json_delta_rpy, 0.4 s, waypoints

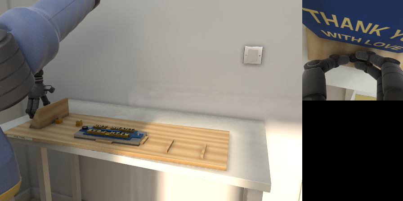R 655 324 23, 0 -1 -100, -96 -28 0, 13, tips 0 -20 158, 15 17 160, -15 15 160. Base. Camera -232 -723 447, 87 42 -26, 44 -90 1

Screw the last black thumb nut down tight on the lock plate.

{"arm": {"position": {"x": -4.6, "y": -13.4, "z": 50.0}, "rotation": {"roll": -0.1, "pitch": -0.1, "yaw": 0.0}, "grip": 0.00, "thumb": {"thumb_x": 0.0, "thumb_y": 3.3, "thumb_z": -1.6}, "index": {"index_x": 0.0, "index_y": -2.2, "index_z": -1.2}, "middle": {"middle_x": 0.0, "middle_y": -3.0, "middle_z": -1.7}}}
